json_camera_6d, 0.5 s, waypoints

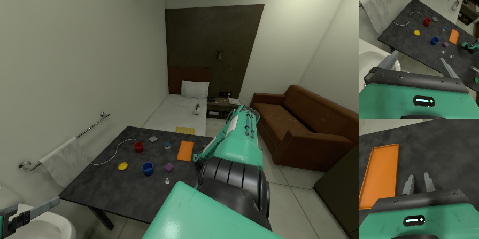R 165 289 957, 12 11 99, 99 9 -13, 28. L -411 242 334, 2 16 99, 99 -16 1, 110. Base. Camera 775, 0 -85 -53
{"right": {"position": [0.165, 0.289, 0.957], "rotation": [0.103, -0.989, 0.102, 0.987, 0.089, -0.133], "gripper": 0.028}, "left": {"position": [-0.411, 0.242, 0.334], "rotation": [-0.161, -0.975, 0.156, 0.987, -0.161, 0.010], "gripper": 0.110}, "base": [0.000, 0.000, 0.000]}

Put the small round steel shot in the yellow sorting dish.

{"right": {"position": [0.164, 0.293, 0.961], "rotation": [0.104, -0.989, 0.102, 0.987, 0.090, -0.132], "gripper": 0.028}, "left": {"position": [-0.411, 0.242, 0.334], "rotation": [-0.160, -0.975, 0.154, 0.987, -0.161, 0.010], "gripper": 0.110}, "base": [0.000, 0.000, 0.000]}
